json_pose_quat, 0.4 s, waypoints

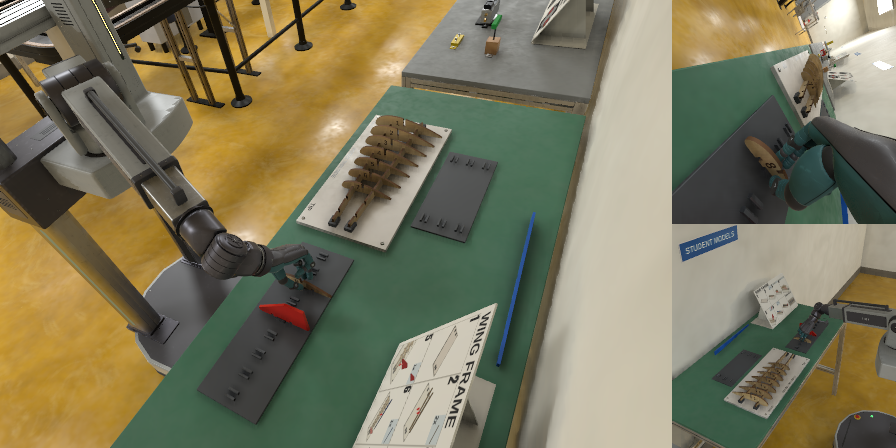R 636 -115 18, 40 -3 -92, 6 100 -1, 17, tips 15 32 122, 24 63 123, 7 64 123, -9 31 78, -18 32 70. Base. Camera 1014 -538 794, -36 57 -74, 90 41 -12
{"arm": {"position": [0.636, -0.115, 0.018], "rotation": [0.205, 0.031, 0.978, -0.009], "gripper": 0.017, "thumb": [0.015, 0.032, 0.122], "index": [0.024, 0.063, 0.123], "middle": [0.007, 0.064, 0.123], "ring": [-0.009, 0.031, 0.078], "little": [-0.018, 0.032, 0.070]}, "base": [0.000, 0.000, 0.000]}

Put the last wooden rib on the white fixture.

{"arm": {"gripper": 0.006, "thumb": [0.015, 0.038, 0.122], "index": [0.024, 0.059, 0.122], "middle": [0.007, 0.057, 0.123], "little": [-0.018, 0.032, 0.071]}}
